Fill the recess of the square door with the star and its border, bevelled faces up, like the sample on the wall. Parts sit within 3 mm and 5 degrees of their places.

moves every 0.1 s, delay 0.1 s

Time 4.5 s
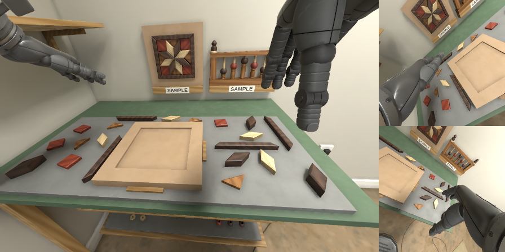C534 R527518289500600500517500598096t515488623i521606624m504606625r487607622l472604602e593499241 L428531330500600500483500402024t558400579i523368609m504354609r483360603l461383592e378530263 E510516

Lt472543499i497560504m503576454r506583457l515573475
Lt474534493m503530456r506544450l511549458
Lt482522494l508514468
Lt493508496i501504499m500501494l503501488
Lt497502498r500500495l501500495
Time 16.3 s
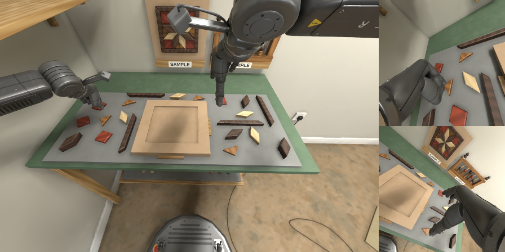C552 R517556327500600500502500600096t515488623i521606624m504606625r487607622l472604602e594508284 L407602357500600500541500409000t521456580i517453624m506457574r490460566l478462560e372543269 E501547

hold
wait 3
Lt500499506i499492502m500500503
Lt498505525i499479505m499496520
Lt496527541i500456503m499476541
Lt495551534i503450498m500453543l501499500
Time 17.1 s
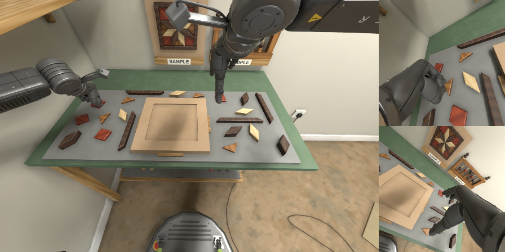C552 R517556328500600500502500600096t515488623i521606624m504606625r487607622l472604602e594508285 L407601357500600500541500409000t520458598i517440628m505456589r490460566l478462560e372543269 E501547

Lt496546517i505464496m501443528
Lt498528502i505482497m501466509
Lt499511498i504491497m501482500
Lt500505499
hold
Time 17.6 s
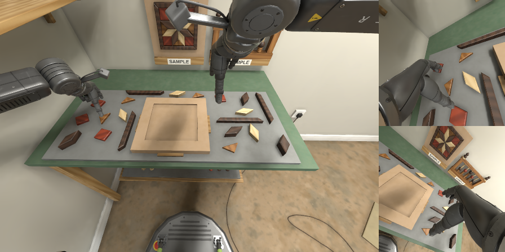C552 R517556328500600500502500600096t515488623i521606624m504606625r487607622l472604602e594508285 L406601357500600500541500409096t515510624i523396624m506396625r490460566l479461560e372543269 E501547

Rr500499500 Lm500498500
Ri501500500m501500500r500482501l500495503
Ri502500500r501452490l503467506
Ri502500500m502500500r502439461l507440489
Rr502459450l507445459
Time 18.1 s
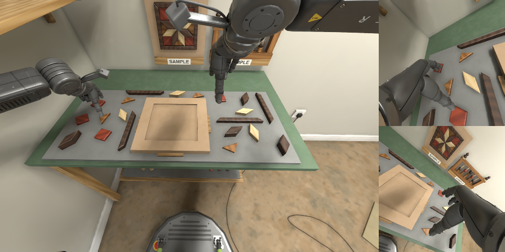C552 R517556328500600500502500600096t515488623i523605624m505606625r488568617l474580609e594508285 L406601357500600500541500409096t515512623i523394624m506393625r490460566l479461560e372543269 E501547

Rr501485464l502473455
Rr501498482l501496474
Rl500501491
R502500500499501501500t500502501i500495501m500498500r500500495l501501496 Lt500495501i500506501m500502500
R511505507492511510500t500507501i500489501m500492500 L494499499500499500500t500490501i500513501m500508500
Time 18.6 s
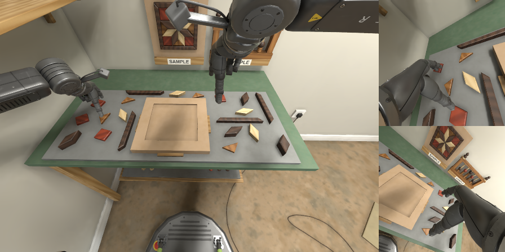C552 R517556328500600500502500600096t515488623i523605624m506606625r490540568l479539562e594508285 L406601357500600500541500409096t515512623i523395624m506393625r490460566l479461560e372543269 E501547

R522511514484522522500t500511501i500486501m500488500 L485499499500498500500t500485501i500516501m500512500
R526516518477530531500t500513501i501488500m500488500 L469502498500496500500t500489501i500514500m500512500
R522517517474532536500t500512500i501489500m500488500 L455506498500494500500i500506500m500512500
R513517516473532538500t500511500i500496500m500489500 L445515497500492500500i500505500m500512500
R506516514472531538500t500505500i500496500m500495500e525537493 L445521497501492500500t499498498m500505500
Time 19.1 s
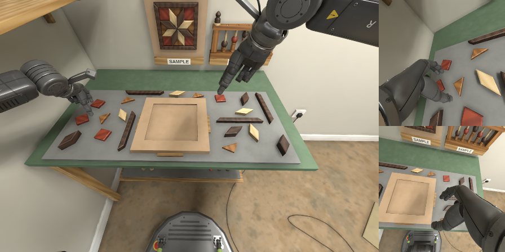C552 R524562334452585478533541585067t515505625i524585626m506589625r490540566l479539560e605520284 L392604356500600499547499412068t516496626i523414625m506411625r490460566l479461560e369545264 E501547

R504516514471531537500t500501500i500499500m501500500e521533492 L457522497501494501500t500496499i500501500
R506516516471533537500t500510500i500494500m500496500r500500499l500500499 L472517498500496501500t500491500i500506500m500505499r500500499l500500499
R507515518470534536500t500501500i500499500m500498500r501500500 L488509498t500499500i500501500m500502500r499500500l500501500
R508515518470533535500t500507499i500496499m500495499r501500500 L497503499t500497500i500501500m500501500
R506513520469533535500t500497500i500502500m500500499r500500501 Lt500499500i500498501
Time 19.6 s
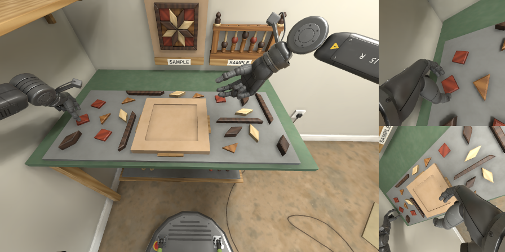C552 R524568343404526493522593531055t515512625i524581626m506583625r490540566l479539559e616538280 L376613356500600499553500415057t515490625i523419625m506417625r490460566l478461560e367548260 E501547

R504513521469533534500m500501500 Lt500499500i500499500
R502512523468533533500 Lr501500500l501499500
R502511525468533533500
R501510527468532533500e501519498
R501509529467532533500
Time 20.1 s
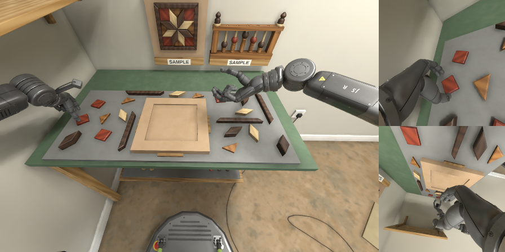C552 R526573358415480549466591479057t515511625i524583626m506583625r490540566l479539559e620553276 L376613356500600500553500415057t515489625i523417625m506417625r490460566l479461560e367548260 E501547

R500508530467532532500
R501507531466532533500
R501507532467531533500
R502507533467532534500
R502509533467532533500
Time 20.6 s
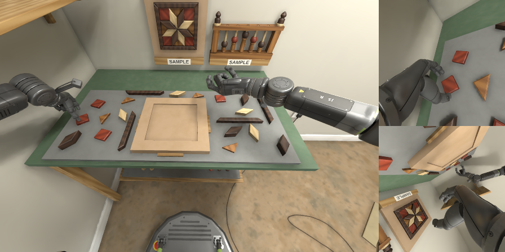C552 R528578376468489594411537474058t515510625i524583626m506583625r490540566l479539559e617559279 L376612356500600500553500415057t515489625i523417625m506417625r491460566l479461560e367548260 E501547

R502512532466532532500
R502516530466533532500
R503519528466534531500
R504522524467535530500
R504522520467535529500
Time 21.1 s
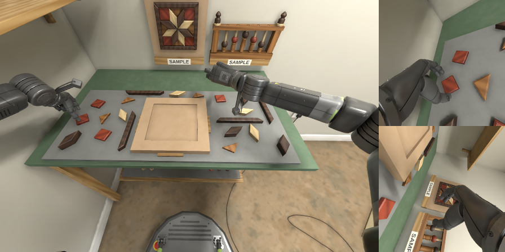C552 R531588392516544589405481526058t515510625i524583626m506583625r490540566l479539559e606560290 L376613356500600500553500415057t515489625i523417625m506417625r491460566l479461560e367548260 E501547

R504523513466536528500
R504521508466537528500
R507523502467537528500
R512526497468536528500
R519528494471533526500
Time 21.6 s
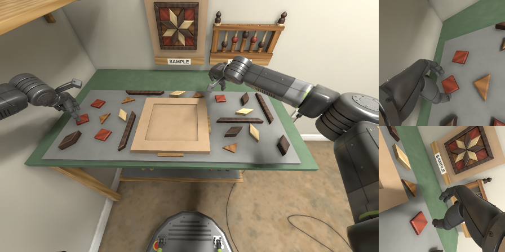C552 R534603394521592532455480587058t515510625i524583626m506583625r490540566l479539559e591560300 L376613356500600500553500415057t515489625i523417625m506417625r491460566l479461560e368548260 E501547

R521526493476529522500
R516517495485519514500
hold
R501499499
hold
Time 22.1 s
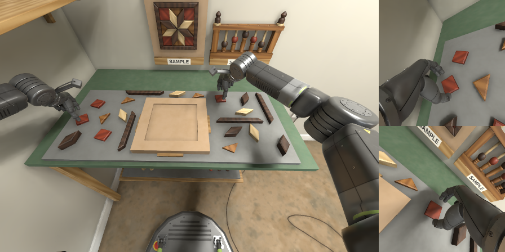C552 R540613391500600500491500600058t515510625i524583626m506583625r490540566l479539559e587564301 L376612356500600500553500415057t515489625i523417625m506417625r491460566l479461560e367548259 E501547

hold
R501499499500500500500
L501499499
L501504499
L501510499
L501514499501499500500
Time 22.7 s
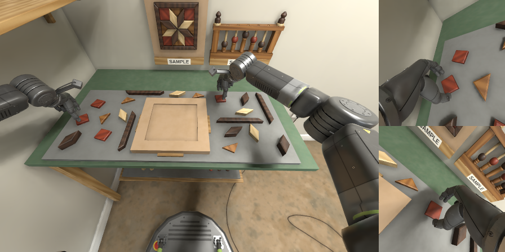C552 R540613391500600500491500600058t515510625i524583626m506583625r490540566l479539559e587564301 L376614356500600499553500415057t515489625i523417625m506417625r491460566l479461560e367549260 E501547

L501515499
L501513499e502499505
L501509499e502498505
Le501499502
L501500499
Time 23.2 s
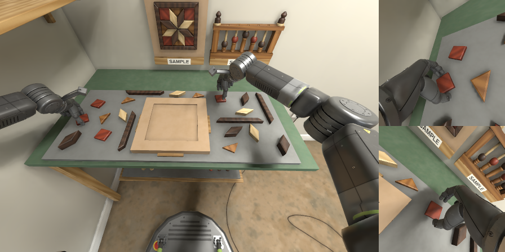C552 R540613391500600500491500600058t515510625i524583626m506583625r490540566l479539559e587564301 L376621355500600500554500416057t515489625i523417625m506417625r491460566l479461560e368549261 E501547

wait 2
Lt500498500i500502500m500502500
Lt500495500i500505500m500505500
hold
Lt500496500i500505500m500505500
Lt500496500i500505500m500505500
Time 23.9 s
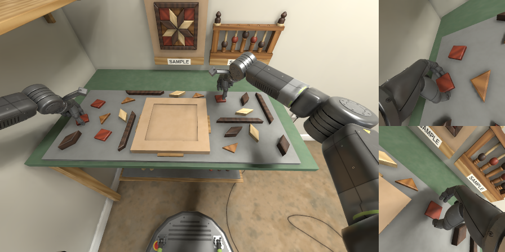C552 R540613391500600500491500600058t515510625i524583626m506583625r490540566l479539559e587564301 L376621356500600500554500416049t515485625i523422625m506421625r491460566l479461560e368549261 E501547

L501498499t500501500m500505500
L501493499t500497500i500501500m500501500l500500499
L501488499t500495499r500500498l500500498
L501481499t500493499i500501500r500500497l500500497
L502478499500501500500m500502500
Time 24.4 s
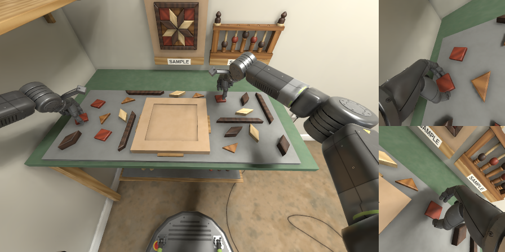C552 R540613391500600500491500600058t515510625i524583626m506583625r490540566l479539559e587564301 L376618356500600500554500416047t515485624i524423625m506423625r491460565l479461558e368549261 E501547

L508481500500502500500r500500497l500500498
L518487501500503500500
L535493503500506500500
L551496505500509500500m500503499r499499499l500499499
L564499506500512500500e511497523
